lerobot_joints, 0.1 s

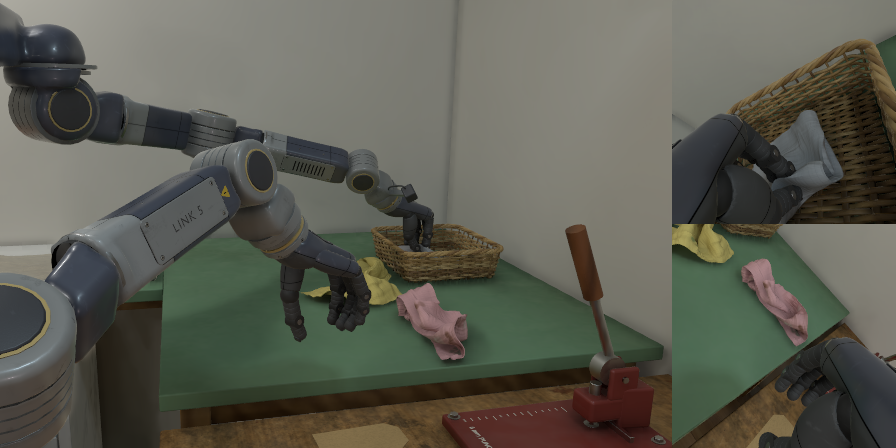R joints 40 64 -82 108 51 -65 27, 481 -34 98, 4 10 -99, 79 60 9, 40, tips 15 19 125, 21 74 126, 4 74 126, -13 75 121, -27 77 110. L joints 45 79 -96 36 55 -36 45, 704 529 41, 17 11 -98, -81 -55 -20, 0, tips 18 -40 123, 23 -53 126, 8 -50 126, -13 -47 122, -28 -49 109. Torso joints 524. Base. Camera 471 -773 385, 4 98 -21, 100 -4 2
{"right_j1.pos": 40.3, "right_j2.pos": 63.9, "right_j3.pos": -81.7, "right_j4.pos": 107.6, "right_j5.pos": 51.1, "right_j6.pos": -65.4, "right_j7.pos": 27.5, "right_grip.pos": 41, "right_thumb_x.pos": 14.9, "right_thumb_y.pos": 19.3, "right_thumb_z.pos": 124.5, "right_index_x.pos": 21.0, "right_index_y.pos": 74.0, "right_index_z.pos": 125.6, "right_middle_x.pos": 4.0, "right_middle_y.pos": 74.2, "right_middle_z.pos": 125.9, "right_ring_x.pos": -12.5, "right_ring_y.pos": 74.8, "right_ring_z.pos": 121.3, "right_little_x.pos": -27.3, "right_little_y.pos": 76.6, "right_little_z.pos": 109.6, "left_j1.pos": 45.2, "left_j2.pos": 78.9, "left_j3.pos": -96.5, "left_j4.pos": 36.1, "left_j5.pos": 55.5, "left_j6.pos": -36.3, "left_j7.pos": 45.4, "left_grip.pos": 0, "left_thumb_x.pos": 17.8, "left_thumb_y.pos": -40.2, "left_thumb_z.pos": 123.4, "left_index_x.pos": 22.7, "left_index_y.pos": -52.8, "left_index_z.pos": 126.4, "left_middle_x.pos": 8.2, "left_middle_y.pos": -50.1, "left_middle_z.pos": 126.3, "left_ring_x.pos": -12.7, "left_ring_y.pos": -47.2, "left_ring_z.pos": 121.7, "left_little_x.pos": -27.9, "left_little_y.pos": -48.6, "left_little_z.pos": 108.7, "t1.pos": 524.3, "forward.pos": 0.0, "left.pos": 0.0, "turn_left.pos": 0.0}

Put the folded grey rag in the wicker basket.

{"right_j1.pos": 40.3, "right_j2.pos": 63.9, "right_j3.pos": -81.7, "right_j4.pos": 107.6, "right_j5.pos": 51.1, "right_j6.pos": -65.4, "right_j7.pos": 27.5, "right_grip.pos": 42, "right_thumb_x.pos": 15.0, "right_thumb_y.pos": 19.1, "right_thumb_z.pos": 124.5, "right_index_x.pos": 21.0, "right_index_y.pos": 74.1, "right_index_z.pos": 125.6, "right_middle_x.pos": 4.0, "right_middle_y.pos": 74.3, "right_middle_z.pos": 125.9, "right_ring_x.pos": -12.5, "right_ring_y.pos": 74.8, "right_ring_z.pos": 121.3, "right_little_x.pos": -27.2, "right_little_y.pos": 76.8, "right_little_z.pos": 109.6, "left_j1.pos": 45.4, "left_j2.pos": 78.8, "left_j3.pos": -95.8, "left_j4.pos": 36.6, "left_j5.pos": 57.7, "left_j6.pos": -38.6, "left_j7.pos": 43.2, "left_grip.pos": 0, "left_thumb_x.pos": 20.2, "left_thumb_y.pos": -75.4, "left_thumb_z.pos": 104.0, "left_index_x.pos": 18.0, "left_index_y.pos": -27.4, "left_index_z.pos": 114.1, "left_middle_x.pos": 4.5, "left_middle_y.pos": -37.9, "left_middle_z.pos": 119.4, "left_ring_x.pos": -12.7, "left_ring_y.pos": -47.1, "left_ring_z.pos": 121.7, "left_little_x.pos": -27.9, "left_little_y.pos": -48.7, "left_little_z.pos": 108.7, "t1.pos": 524.3, "forward.pos": 0.0, "left.pos": -0.1, "turn_left.pos": 0.0}
